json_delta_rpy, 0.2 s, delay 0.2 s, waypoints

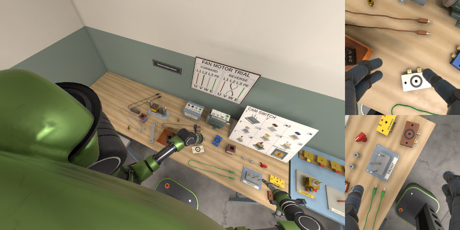R 339 -401 196, 22 -14 -97, -80 -59 -10, 126, tips 0 -75 146, 12 74 147, -12 74 147. L 466 79 127, 35 16 -92, 41 -91 -1, 65, tips 0 42 145, 12 -41 146, -12 -40 146. Camera 92 34 983, 46 26 -85, 50 -87 0

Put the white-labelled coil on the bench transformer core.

{"right": {"position": {"x": -0.6, "y": 0.2, "z": 0.3}, "rotation": {"roll": 0.2, "pitch": 0.0, "yaw": 0.7}, "index": {"index_x": 0.0, "index_y": -0.1, "index_z": 0.0}, "middle": {"middle_x": 0.0, "middle_y": -0.1, "middle_z": 0.0}}, "left": {"position": {"x": 38.2, "y": -112.0, "z": -11.3}, "rotation": {"roll": -0.6, "pitch": 0.0, "yaw": -3.5}, "thumb": {"thumb_x": 0.0, "thumb_y": 0.3, "thumb_z": 0.0}, "index": {"index_x": 0.0, "index_y": 0.1, "index_z": 0.0}, "middle": {"middle_x": 0.0, "middle_y": -0.4, "middle_z": 0.0}}}
